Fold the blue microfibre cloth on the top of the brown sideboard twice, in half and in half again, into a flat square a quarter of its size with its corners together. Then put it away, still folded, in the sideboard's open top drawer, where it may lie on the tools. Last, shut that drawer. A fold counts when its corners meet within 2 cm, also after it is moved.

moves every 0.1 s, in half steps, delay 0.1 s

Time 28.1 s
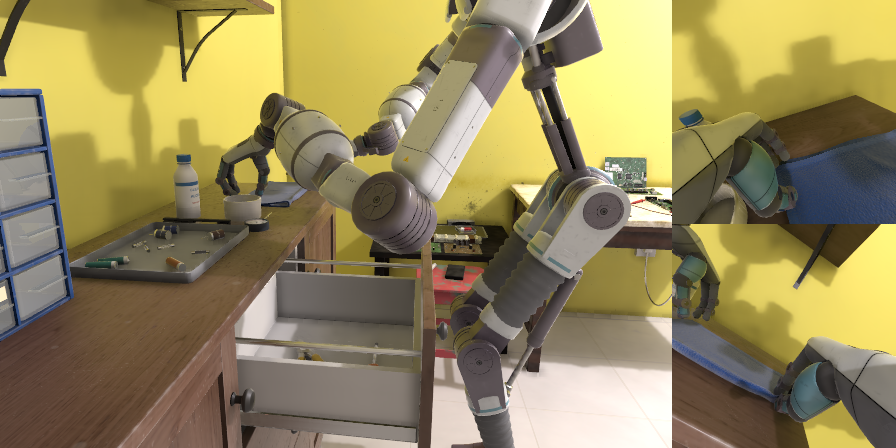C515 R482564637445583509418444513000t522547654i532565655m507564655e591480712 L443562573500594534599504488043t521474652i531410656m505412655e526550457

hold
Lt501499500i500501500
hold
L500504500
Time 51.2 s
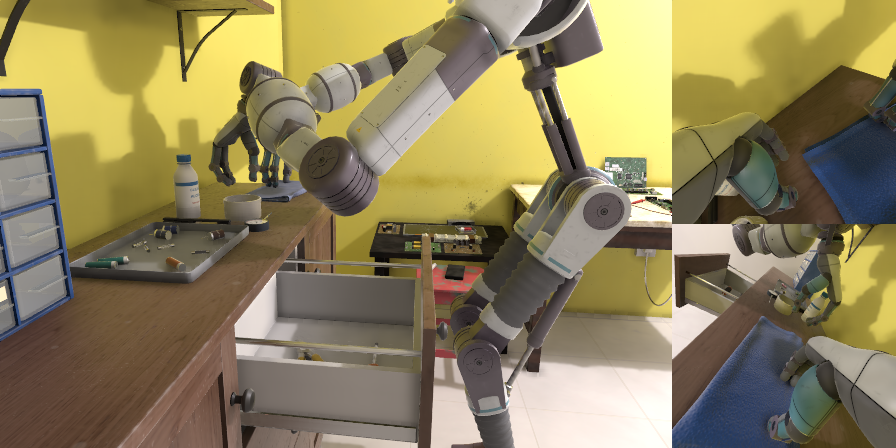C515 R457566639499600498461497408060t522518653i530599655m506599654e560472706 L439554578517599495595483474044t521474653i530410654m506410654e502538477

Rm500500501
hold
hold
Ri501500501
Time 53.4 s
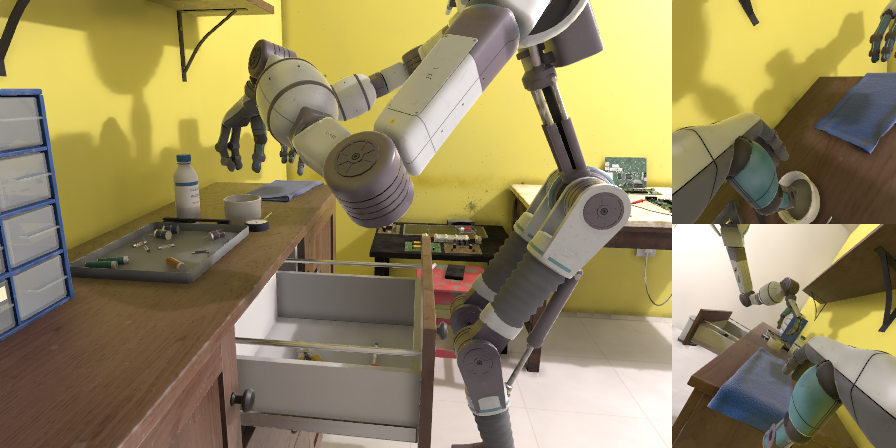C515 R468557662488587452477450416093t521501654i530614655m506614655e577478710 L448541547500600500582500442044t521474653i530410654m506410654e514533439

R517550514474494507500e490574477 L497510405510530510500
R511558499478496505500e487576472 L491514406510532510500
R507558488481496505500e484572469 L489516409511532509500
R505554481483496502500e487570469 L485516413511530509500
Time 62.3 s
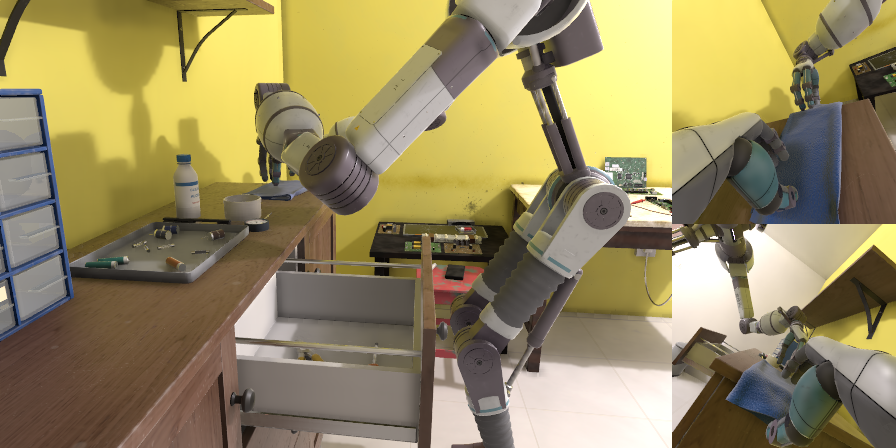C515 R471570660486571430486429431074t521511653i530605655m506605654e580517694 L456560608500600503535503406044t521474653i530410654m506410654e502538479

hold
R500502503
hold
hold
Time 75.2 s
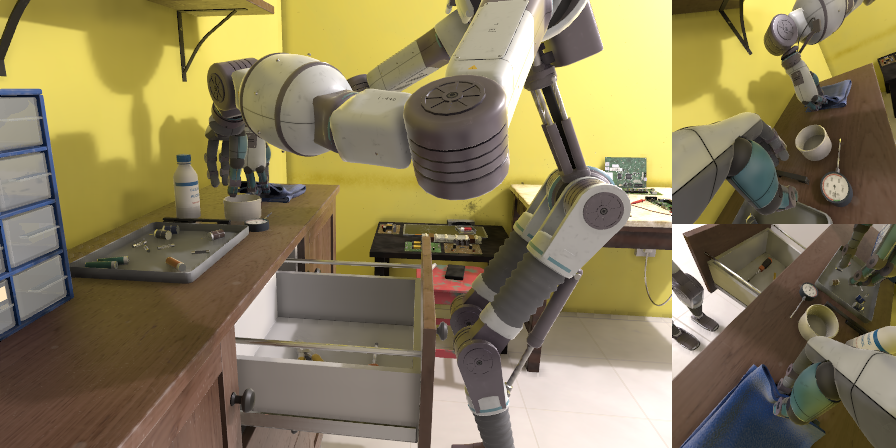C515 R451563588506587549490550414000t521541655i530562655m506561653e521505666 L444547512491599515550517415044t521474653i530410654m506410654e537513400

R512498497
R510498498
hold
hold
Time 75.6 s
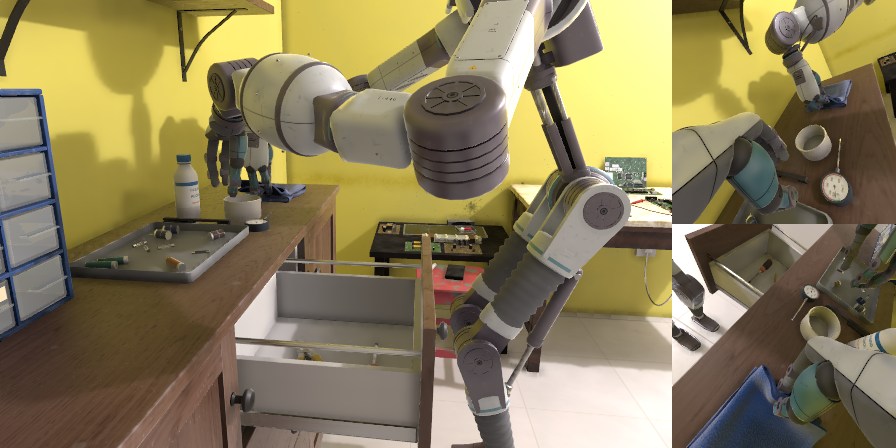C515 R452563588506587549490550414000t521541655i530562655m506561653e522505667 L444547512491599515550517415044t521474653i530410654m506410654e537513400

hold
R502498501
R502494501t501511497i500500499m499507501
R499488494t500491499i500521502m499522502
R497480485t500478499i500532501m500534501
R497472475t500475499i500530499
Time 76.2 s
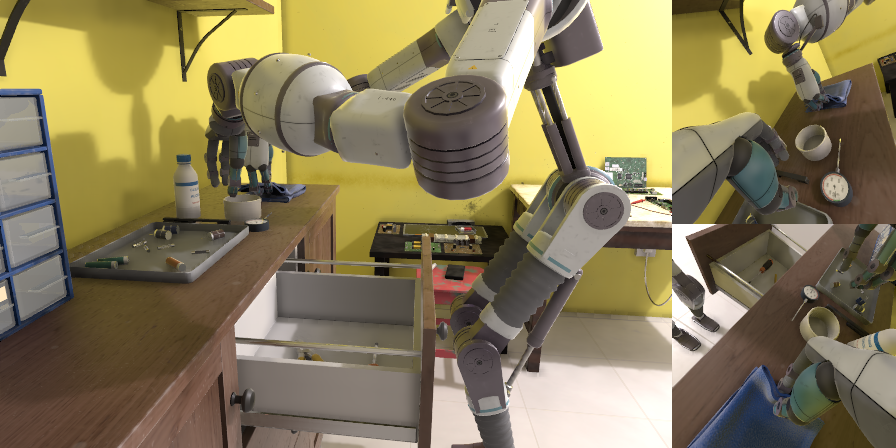C515 R452562588506587549490550414003t521541655i530563655m506566654e522505667 L444547512491599515550517415044t521474653i530410654m506410654e537513400

R496464473496502502500t500484499i500518498m500515499
R498448486486504502500i500508499
R499436507476506504500t500499500m500502500
R503448531468506505500
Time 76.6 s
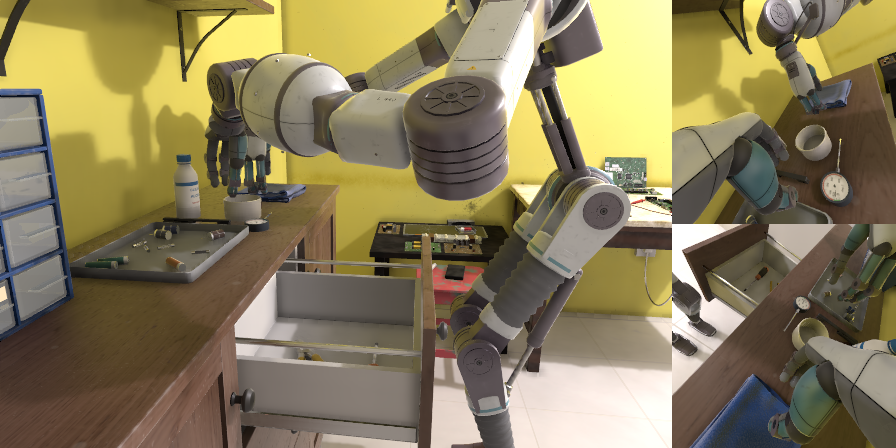C515 R452554583506589546488546412059t521518653i530597655m506598654e520504666 L443547512492599515550517415044t521474653i530410654m506410654e537513400

R505476548464508507500
R504500562463510508500
R503514569461510507500e594514568
R505528571462510506500
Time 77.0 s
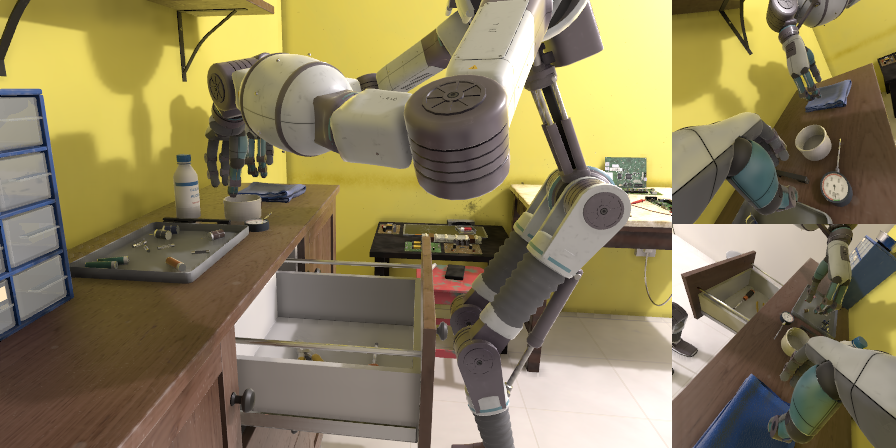C515 R452547590503597523482523405060t521518653i530598655m506598654e533505678 L444547512491599515550517415044t521474653i530410654m506410654e537513400

R506538566465508505500
R507548546475506506500
R503548525488504503500
R499532507496502502500
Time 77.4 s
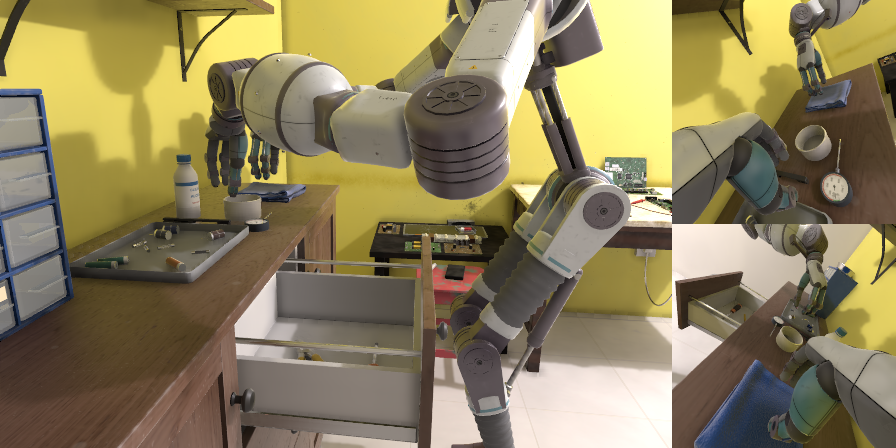C515 R453554601500600499476499403060t521518653i530598655m506598655e550509687 L444547512491599515550517415044t521474653i530410654m506410654e537513400

R499512502
R500502500500500500500
hold
R500502500
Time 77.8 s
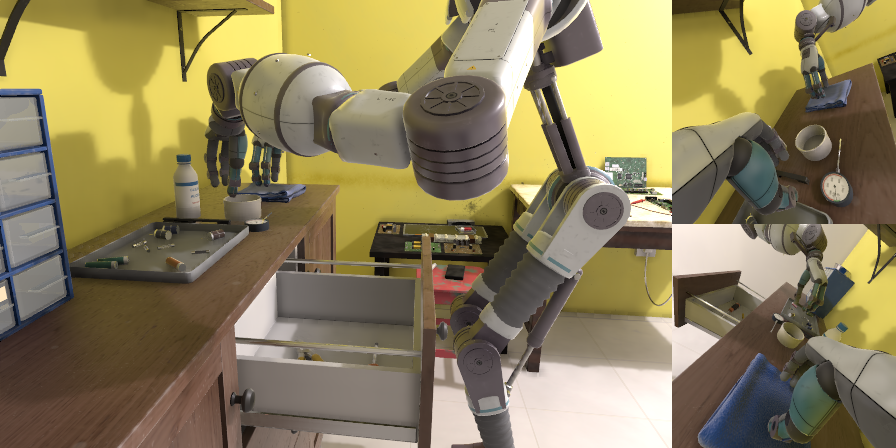C515 R454559602499600497476497403060t521518653i530598655m506598655e552510688 L443547512491599515550517415044t521474653i530410654m506410654e537513400

R500512500
R500524500
R500532500
R500530500
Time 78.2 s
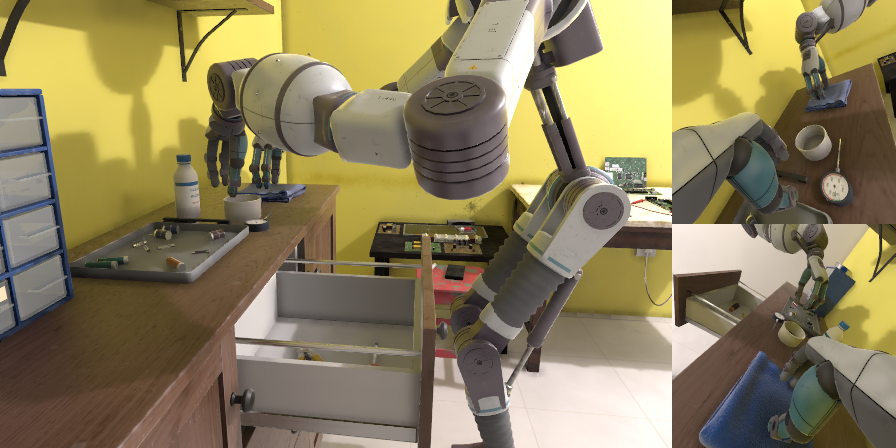C515 R454561602500600497476497403060t521518653i530598655m506598655e552511687 L444547512491599515550517415044t521474653i530410654m506410654e537513400

R500520500
R500510500
R500506500
Rt501500500
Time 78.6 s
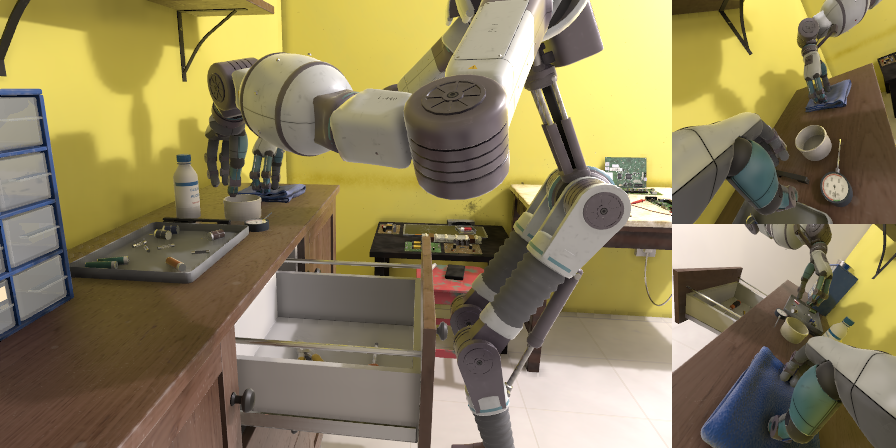C515 R453565602499600497476497403060t521518653i530598655m506598654e553513686 L444547512491599515550517415044t521474653i530410654m506410654e537513400

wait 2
R502504510500498500500
R506504525i500500499
R509506540500498500500
R513506551500496500500
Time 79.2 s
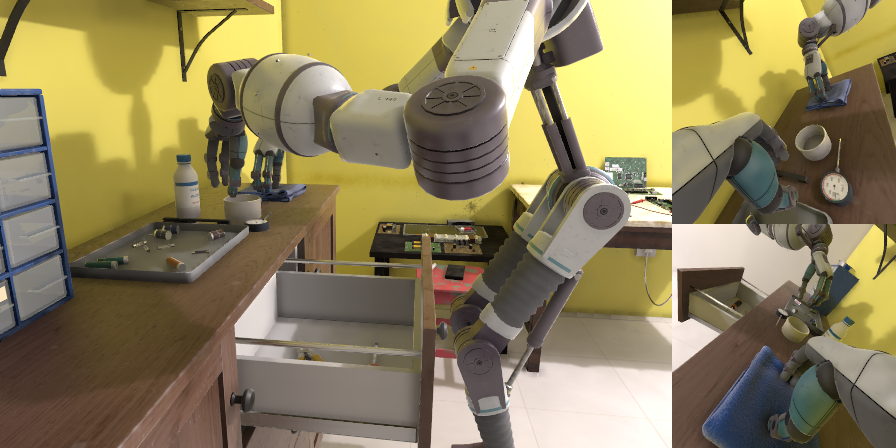C515 R454565605499600498477497403059t522519653i530598654m506598654e554512687 L444547512491599515550517415044t521474653i530410654m506410654e537513400

R513506557t500498500
R515506558500496497500t500497500
R513506557500496497500i500499501
R513506557500496500500t500496501
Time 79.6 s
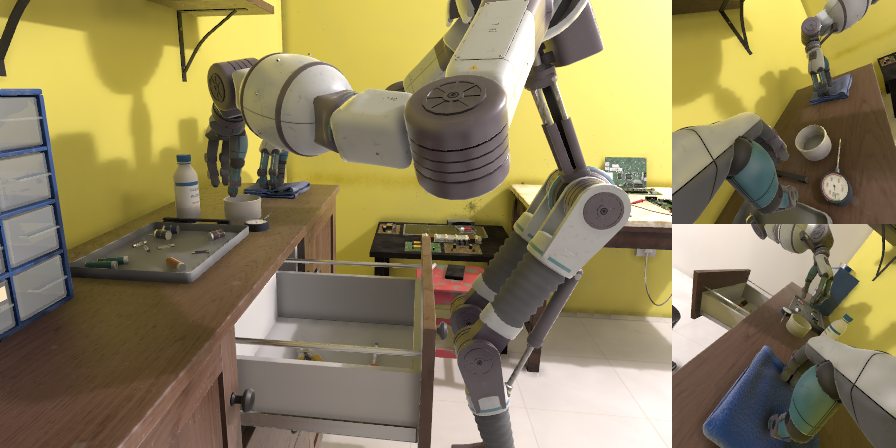C515 R456565614499600497479497402058t522520653i530599654m506599654e558510691 L444547512491599515550517415044t521474653i530410654m506410654e537513400

R515506558500496500500
R516508559501496498500
R514508560501496498500t500496500
R513506557500496500500i499500500
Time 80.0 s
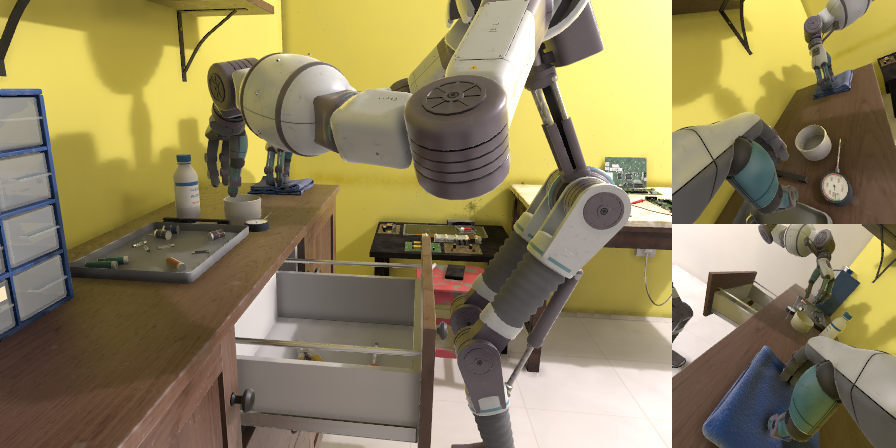C515 R460565627500600497482497402058t522519654i530598655m506599654e563508695 L444547512491599515550517415044t521474653i530410654m506410654e537513400

R513506557500496500500t500495500
R513508557501496498500
R513506554
R511506544501498498500i501499500
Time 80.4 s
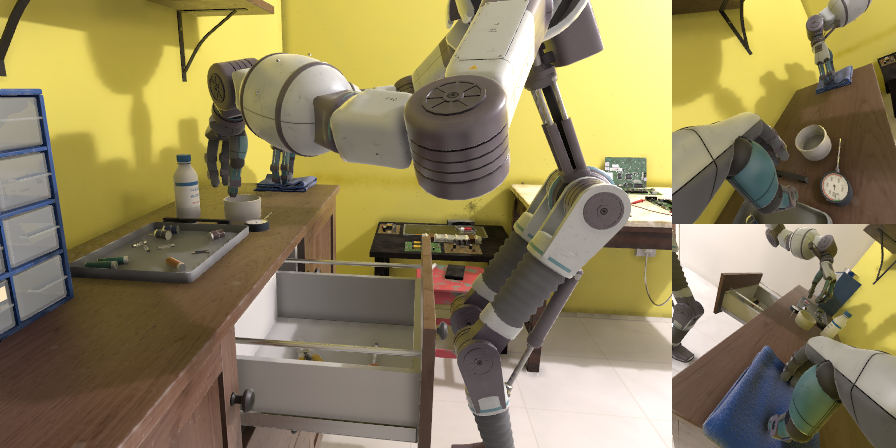C515 R462565638500600497485497401059t521518653i529598655m506599654e568505697 L444547512491599515550517415044t521474653i530410654m506410654e537513400

R508506532500498500500t500495500m499499500
hold
Ri500500499
hold
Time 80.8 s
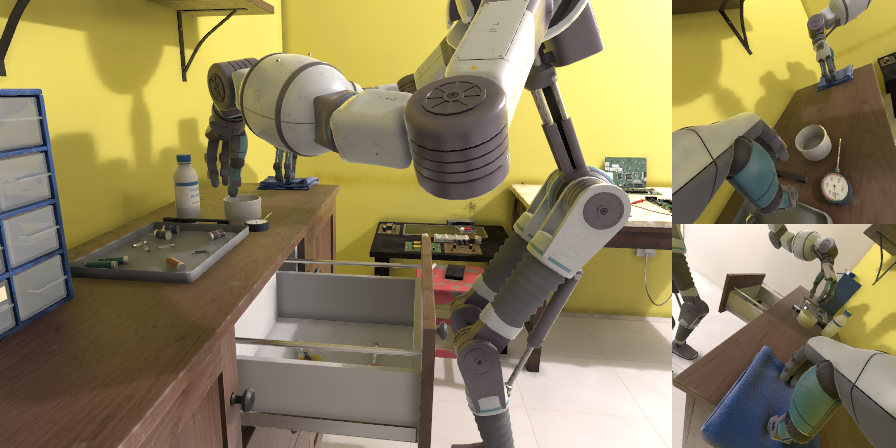C515 R463565642499600497486497401060t521517653i530598654m505598654e570504699 L444547512491599515550517415044t521474653i530410654m506410654e537513400

hold
Rt500497500m501500500
hold
R502494504t500493500i500505501m501505500
R501472508t500488500i500509501m500510500
R501460521492500501500t500486500i500512500m500512500
R503460538480502502500t500492500i500506500m500507500
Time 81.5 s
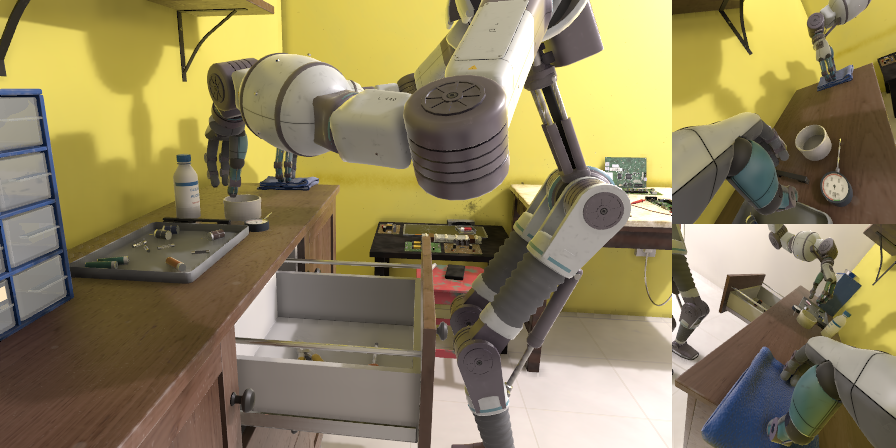C515 R464563643500600497486497401071t521511653i530603655m506602654e570503700 L444547512491599515550517415044t521474653i530410654m506410654e537513400

R506476553469502503500t500501500i500501500m500501500
R505490561465504505500t500504500
R504502562462504506500t500504500m500498500e524510502
R504504562462504506500i500499500m500499500
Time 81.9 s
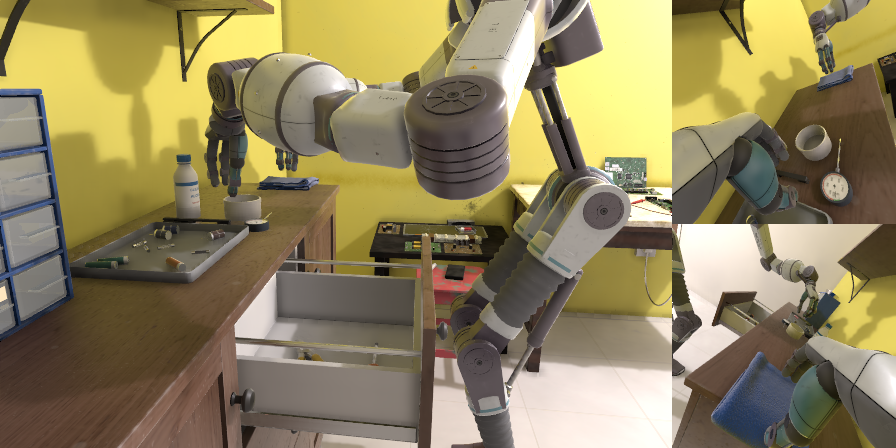C515 R464557650497598482485482403082t521505653i530608655m506609654e576502701 L444547512491599515550517415044t521474653i530410654m506410654e537513400

R504506559462504506500
R506512553462504506500t500501500
R507528542464502507500
R509544530465500505500
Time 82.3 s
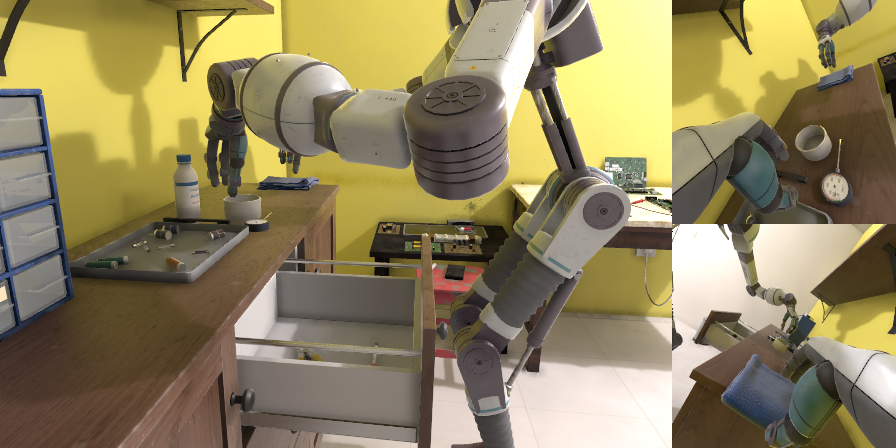C515 R465557662492588453484453413079t521508653i530607655m506608654e578507700 L444547512491599515550517415044t521474653i530410654m506410654e537513400

R509558508468498505500
R507564482472496503500e474550462
R503554461480496502500
R498530452490498502500
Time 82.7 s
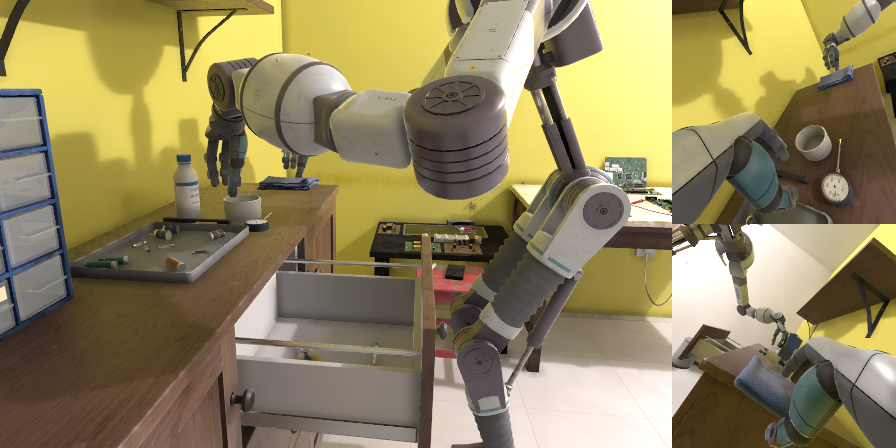C515 R466565665489576436486435426078t521508653i530607655m506608654e575517693 L444547512491599515550517415044t521474653i530410654m506410654e537513400

R494510449497498500500
R495504452
R496502466
R497502485
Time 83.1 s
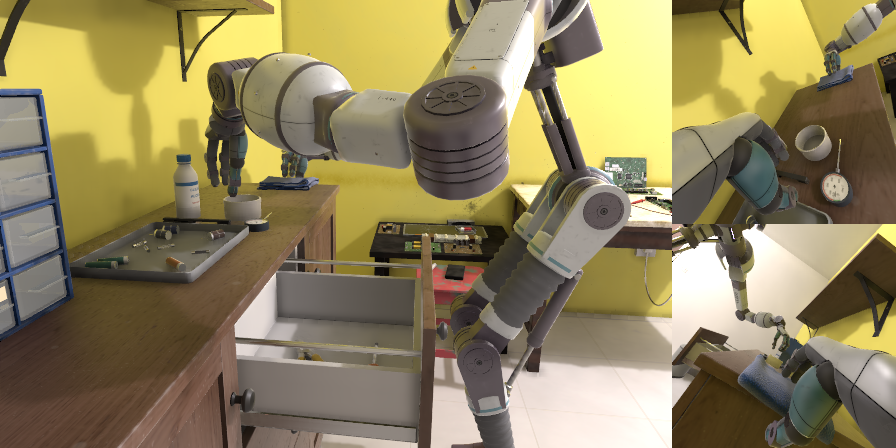C515 R466570654490571430488429430078t521508653i530607655m506608654e574522689 L444547512491599515550517415044t521474653i530410654m506410654e537513400

hold
R500500500
hold
Rt500504500i500497500m500497500
R500498503499502502500t500505500i500495500m500495500
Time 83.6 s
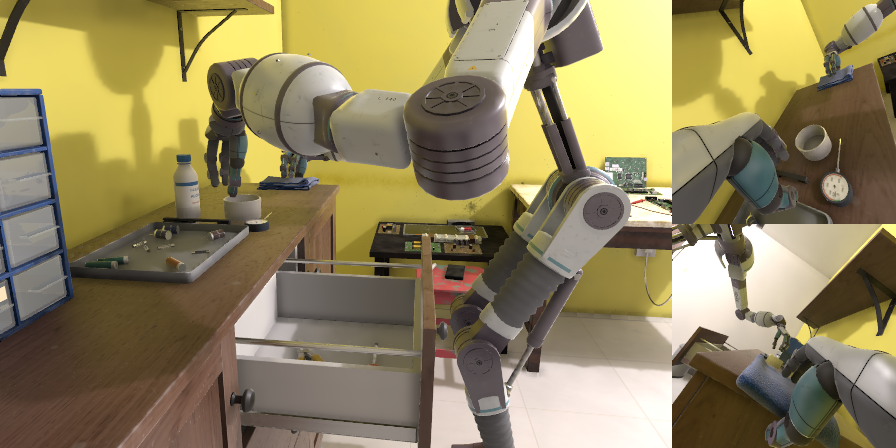C515 R465570652490571430488430430078t521508653i530607655m506608654e574522689 L444547512491599515550517415044t521474653i530410654m506410654e537513400

R502496504t500505500m500495500
R502496504t500505500i500495500m500495500
R501494506t500504500i500495500m500495500
Rt500504500i500495500m500495500
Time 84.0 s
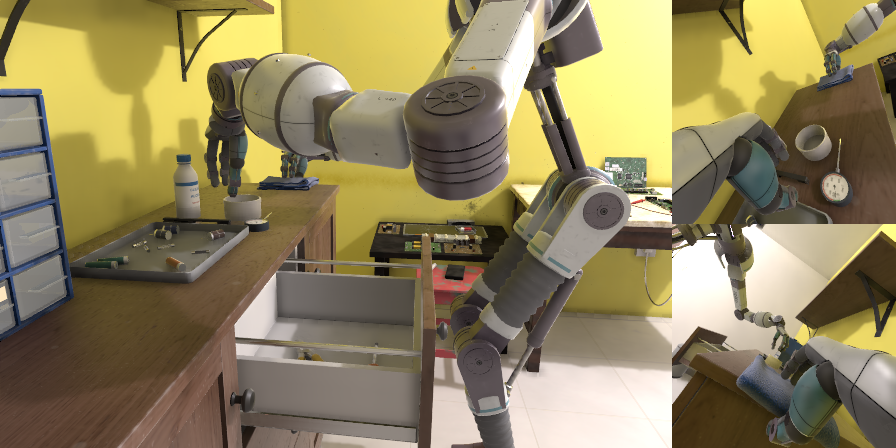C515 R466570652489570430488429430067t521514653i530602655m506602654e575522689 L444547512491599515550517415044t521474653i530410654m506410654e537513400

R499496504t500504500i500495500m500495500
R500496503t500504500i500495500m500495500
R502494504t500504500i500495500m500495500
R502496504t500504500i500495500m500495500
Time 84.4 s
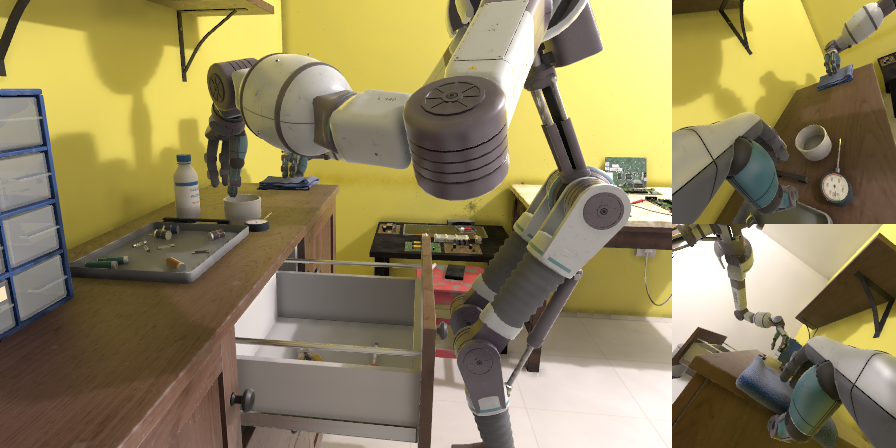C515 R466569653489571430488429430056t522519653i530595655m506595654e575522689 L444547512491599515550517415044t521474653i530410654m506410654e537513400

R501498506t500504500i500495500m500495500
R501498506t500504500i500495500m500495500
R501498506t500504500i500495500m500495500
R502498504t500504500i500495500m500495500
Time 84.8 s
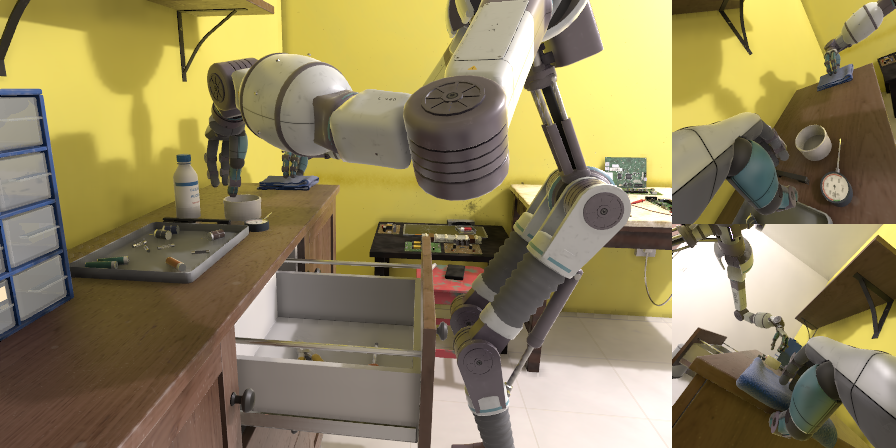C515 R466568654489571430488429430045t522524653i530589655m506589654e575521690 L444547512491599515550517415044t521474653i530410654m506410654e537513400

R502498504t500504500i500495500m500495500
R502496504t500504500i500494500m500495500
R499496504t500505500i500494500m500495500
R499498504t500505500i500494500m500495500
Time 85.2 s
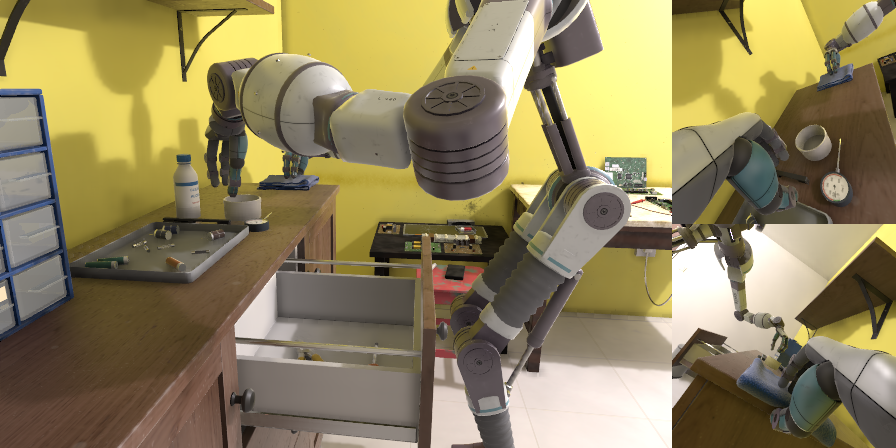C515 R466568655489571430488429430033t522528653i530582655m506582654e575521690 L444547512491599515550517415044t521474653i530410654m506410654e537513400

R502498504t500505500i500494500m500495500
R502498504t500505500i500494500m500495500e501492506
R501498506t499505500i500494500m500495500
R501498506t499505500i500493500m500495500
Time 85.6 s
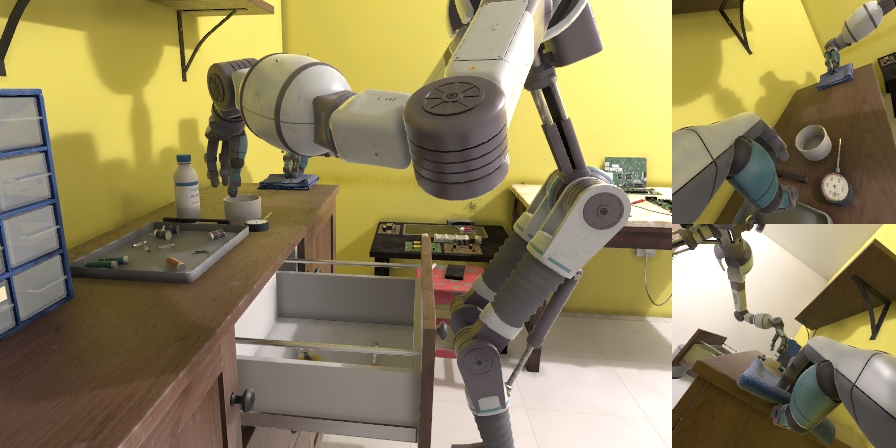C515 R466567656489570430488429430022t522533653i530576655m506577655e575520690 L444547512491599515550517415044t521474653i530410654m506410654e537513400

R502498504t500505500i500493500m500494500
R500498503t500506500i500492499m500494500
R500498503t500506500i500491499m500494500
R500500503t500507499i500492498m500493499
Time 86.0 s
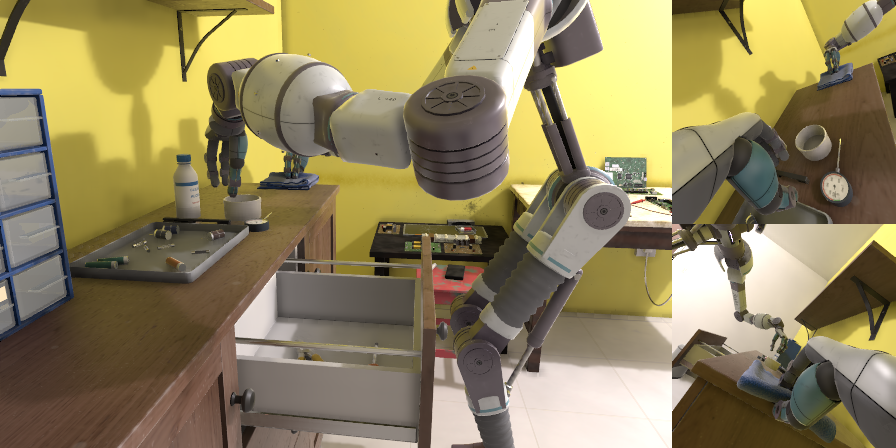C515 R466567657489570430488429430010t521539654i530569656m506570655e575519691 L444547512491599515550517415044t521474653i530410654m506410654e537513400

Rt500503499i500496499m500492499
Rm500492499
Rt500510497i500492497m500497497
Rt501517496i499488496m500496496
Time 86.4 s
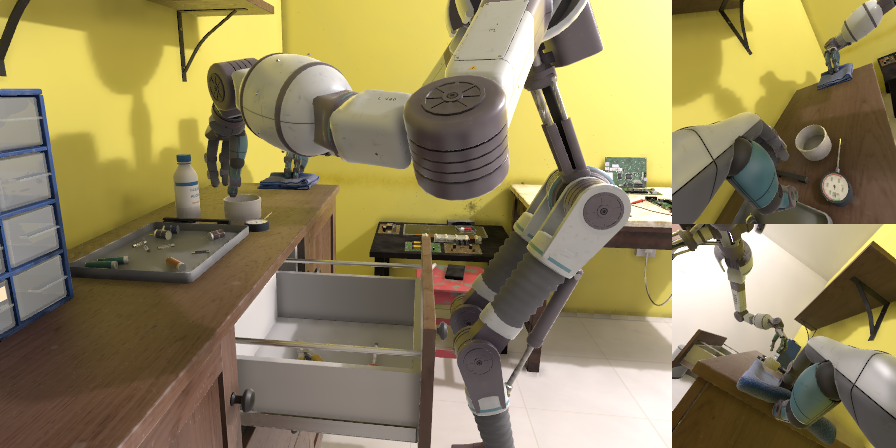C515 R466566657489570430488429431008t522538654i530567656m506566656e575519691 L444547512491599515550517415044t521474653i530410654m506410654e537513400

Rt501520495i499486495m500495496
Rt501519495
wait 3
R498484490508500499500 L513502480503496505500
R495464481517500498500 L527506460507492508500
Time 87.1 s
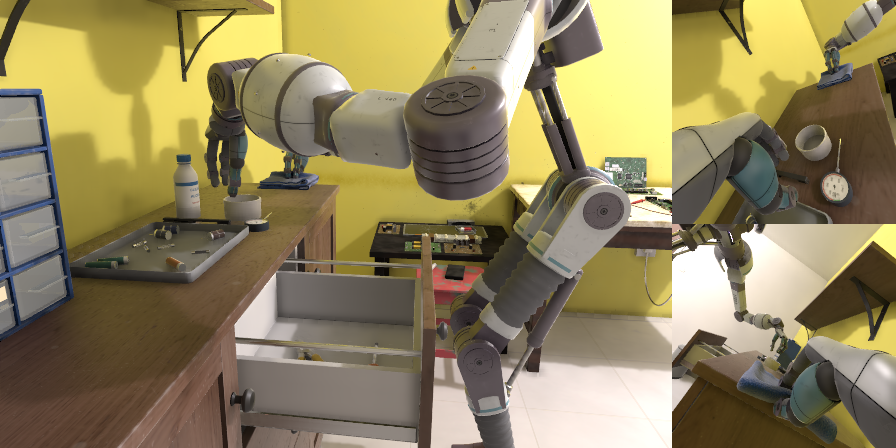C515 R466566657489570430488429430005t521541654i530566656m505566655e575519691 L444547512491599515550517415044t521474653i530410654m506410654e537513400

R498442470525500497500 L540506440511488512500e574422424
R499432466529500495500 L547506432513486513500e573378412
R498424465532500495500 L549508429514484514500e564344413
R495420465532500495500 L548510434514484514500e552340432
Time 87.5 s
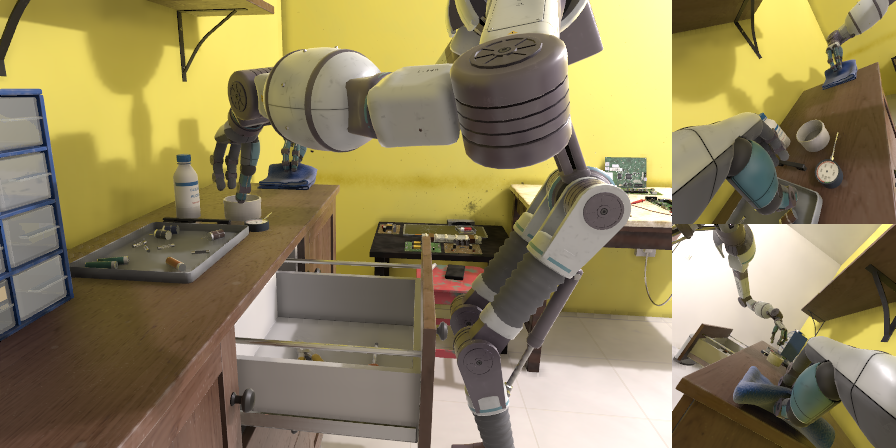C515 R466557653491581442487442420004t521541654i530566656m505565655e579512697 L450548501483596520555526421044t521474653i530410654m506410654e550499387

R498440473524500496500 L536510452510490510500e532378457
R500458484514500498500 L520502472506494505500e515432481
R502480491507500498500 L510504485503496503500e506466492
R498482493506500499500 L507502488503498503500
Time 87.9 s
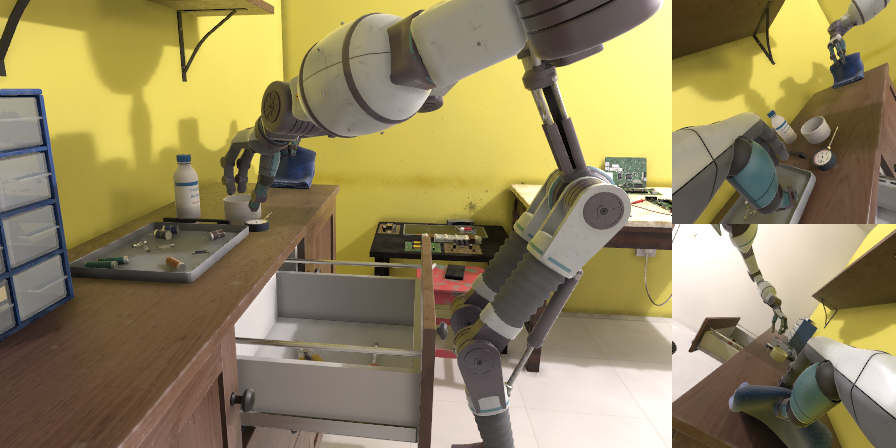C515 R466545648493590458485457411004t521541654i530566656m505565655e579502702 L457549491474593525560536428044t521474653i530410654m506410654e558474377

R501480493506500499500 L507502488503498503500
R502478491506500499500 L510502488503496503500
R502480491506500499500 L510502488
R499480492506500499500 L512502489502498501500e507478495
